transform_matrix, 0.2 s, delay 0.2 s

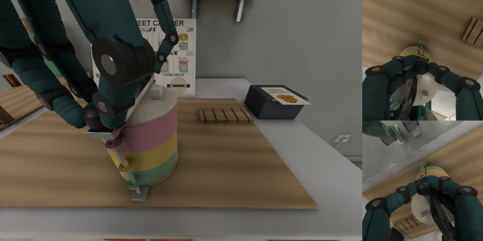R 281 68 181, 0 0 -100, 45 89 1, 14, tips 0 -16 144, 12 14 146, -12 16 146. L 427 61 181, 0 0 -100, 25 -97 0, 14, tips 0 16 144, 12 -16 145, -12 -15 145. Base. Head 0 37. Camera 195 0 233, 80 0 -60, 0 -100 0
right matrix: -0.895 0.446 0.004 0.281 0.446 0.895 0.005 0.068 -0.002 0.006 -1.000 0.181; gripper: 0.014; thumb: 0.000 -0.016 0.144; index: 0.012 0.014 0.146; middle: -0.012 0.016 0.146
left matrix: 0.968 0.249 0.001 0.427 0.249 -0.968 0.001 0.061 0.001 -0.001 -1.000 0.181; gripper: 0.014; thumb: 0.000 0.016 0.144; index: 0.012 -0.016 0.145; middle: -0.012 -0.015 0.145
base: 0.000 0.000 0.000
head: -0.001 0.649

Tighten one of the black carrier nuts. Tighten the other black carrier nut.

right matrix: -0.894 0.449 0.004 0.281 0.449 0.894 0.002 0.068 -0.002 0.003 -1.000 0.182; gripper: 0.000; thumb: 0.000 0.006 0.133; index: 0.012 0.001 0.141; middle: -0.012 -0.006 0.136
left matrix: 0.988 -0.152 0.001 0.426 -0.152 -0.988 0.000 0.061 0.001 0.000 -1.000 0.182; gripper: 0.001; thumb: 0.000 -0.007 0.132; index: 0.012 0.004 0.138; middle: -0.012 0.000 0.139
